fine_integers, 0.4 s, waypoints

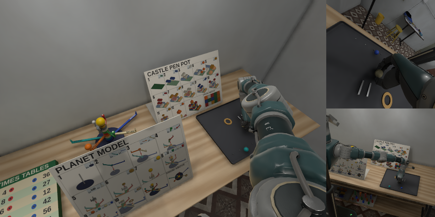R 369 -613 23, 2 2 -100, -99 12 -2, 20, tips 15 29 124, 24 64 126, 6 65 125, -10 41 66, -22 39 59. Base. Head -24 50. Camera 124 -38 705, 59 -26 -77, -41 -91 0
36906,-61331,2281,-20667,23269,-21,2035,1508,2905,12442,2395,6377,12565,588,6505,12511,-958,4051,6612,-2159,3950,5917,0,0,0,-4191,8717

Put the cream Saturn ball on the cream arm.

36912,-61342,2308,-20670,23261,-29,241,1510,3547,12251,2300,6006,12473,590,6244,12413,-959,4051,6312,-2059,3950,5717,0,-1,0,-4193,8717
